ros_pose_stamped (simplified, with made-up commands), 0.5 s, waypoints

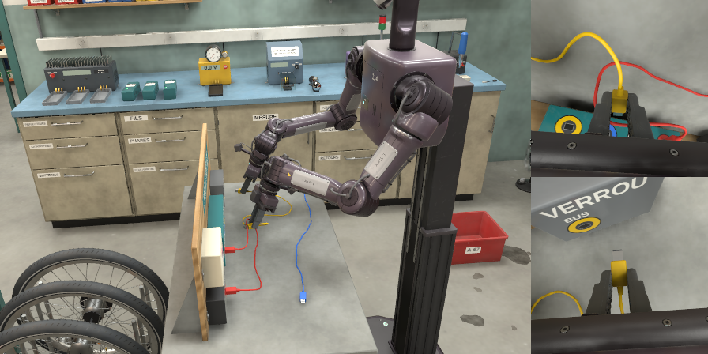R 500 -292 73, 40 -14 -90, -33 -94 0, 17. L 497 -50 72, 42 9 -91, -20 98 0, 17. Base. Camera 654 1341 974, -13 -88 -46, -99 16 -3
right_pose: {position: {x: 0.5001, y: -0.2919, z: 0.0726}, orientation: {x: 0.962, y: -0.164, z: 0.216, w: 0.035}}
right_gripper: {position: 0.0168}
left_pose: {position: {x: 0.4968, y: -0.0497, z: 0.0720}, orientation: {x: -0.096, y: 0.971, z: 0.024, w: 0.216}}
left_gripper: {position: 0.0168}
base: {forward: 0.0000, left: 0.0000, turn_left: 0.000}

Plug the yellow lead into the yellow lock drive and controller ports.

right_pose: {position: {x: 0.5253, y: -0.2756, z: 0.0753}, orientation: {x: 0.975, y: -0.045, z: 0.217, w: 0.007}}
right_gripper: {position: 0.0000}
left_pose: {position: {x: 0.5392, y: -0.1006, z: 0.0746}, orientation: {x: 0.036, y: 0.976, z: -0.009, w: 0.213}}
left_gripper: {position: 0.0000}
base: {forward: -0.0001, left: 0.0000, turn_left: 0.000}
